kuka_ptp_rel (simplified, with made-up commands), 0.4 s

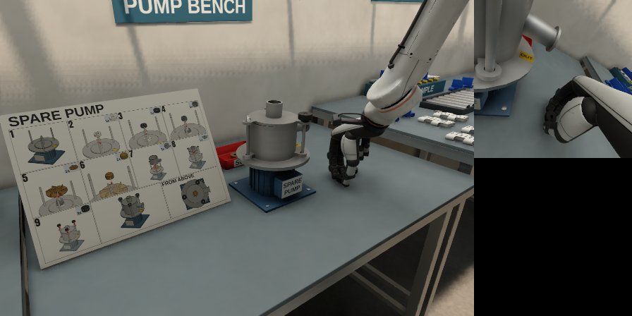R joints -1 23 139 -120 31 144, 510 -67 21, -1 0 -100, 74 -67 0, 22, tips 22 43 176, 33 86 178, 9 87 178, -14 57 86, -30 57 77. Torso joints 542. Base. Camera 215 708 426, 61 -68 -41, -75 -66 -1

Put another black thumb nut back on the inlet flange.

PTP_REL {A1 0.00, A2 -1.40, A3 0.28, A4 2.15, A5 -0.47, A6 -2.14}
GRIP(7.6)
SET_ring({ring_x 0.2, ring_y 0.7, ring_z -3.7})
SET_little({little_x -0.4, little_y 1.0, little_z -3.0})
